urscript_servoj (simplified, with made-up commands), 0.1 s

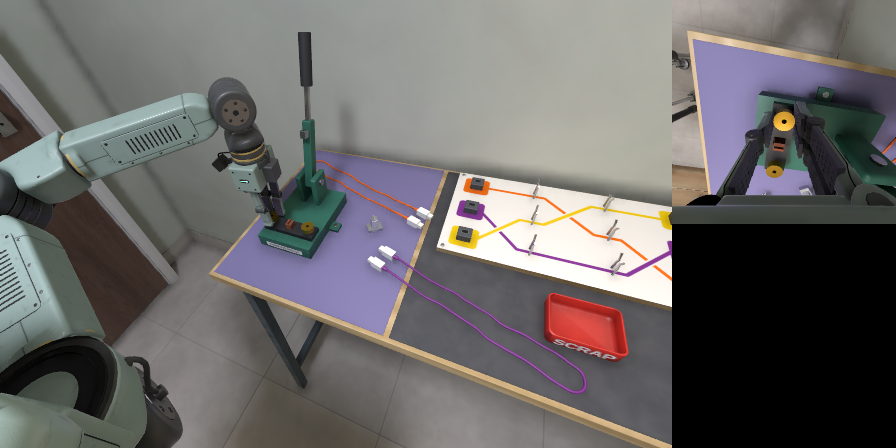R joints -57 110 78 111 67 93 -141, 661 -18 869, 0 0 -100, 100 -9 0, 25. Torso joints 530. Camera 203 -301 1328, 67 21 -71, 18 -98 -11
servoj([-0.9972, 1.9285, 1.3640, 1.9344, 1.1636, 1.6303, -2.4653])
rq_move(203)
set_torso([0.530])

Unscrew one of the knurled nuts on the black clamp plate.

servoj([-0.9912, 1.9031, 1.3458, 1.9337, 1.1808, 1.6563, -2.2752])
rq_move(181)
